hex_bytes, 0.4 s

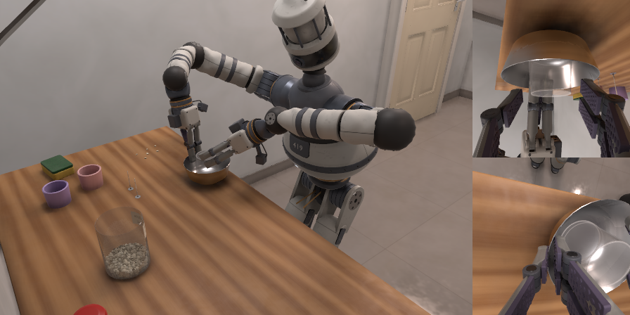R -144 563 1032, 16 97 -16, 69 -23 -68, 6. L -76 527 973, -73 57 37, -46 0 -89, 72. Camera 616, -1 49 87, 100 3 0

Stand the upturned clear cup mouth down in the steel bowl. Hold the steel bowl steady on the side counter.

800800800800800800FFF7937F641C800800800671
